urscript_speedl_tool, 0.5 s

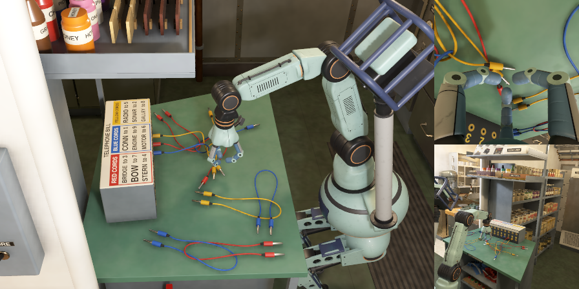R 33 1060 1151, -3 100 -4, 36 -3 -93, 21, tips 0 -18 132, 16 9 133, -16 9 133. Base. Camera 1112, 1 65 76, 100 -2 0

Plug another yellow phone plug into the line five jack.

speedl(in_tool([0.016, 0.016, 0.085, 0.06, 0.00, 0.39]), a=5)
rq_move(217)
set_thumb([0.000, 0.000, 0.000])
set_index([0.000, 0.000, 0.000])
set_middle([0.000, 0.000, 0.000])
set_base([0.000, 0.000, 0.000])
